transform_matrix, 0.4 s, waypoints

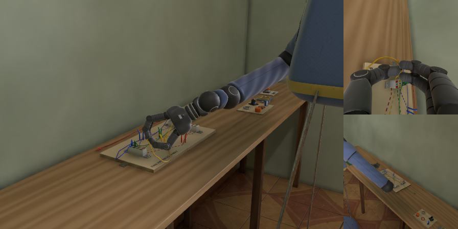R 672 55 117, 68 52 -52, 65 -9 76, 0, tips 0 -12 158, 15 6 159, -15 7 160. Base. Camera -66 1033 604, 52 -80 -31, -84 -54 0
matrix: -0.346 0.648 0.679 0.672 0.848 -0.093 0.521 0.055 0.401 0.756 -0.517 0.117; gripper: 0.000; thumb: 0.000 -0.012 0.158; index: 0.015 0.006 0.159; middle: -0.015 0.007 0.160
base: 0.000 0.000 0.000

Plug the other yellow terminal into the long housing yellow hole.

matrix: 0.013 0.595 0.803 0.699 0.521 -0.690 0.503 0.029 0.854 0.412 -0.319 0.113; thumb: 0.000 -0.009 0.157; index: 0.015 0.005 0.158; middle: -0.015 0.005 0.159
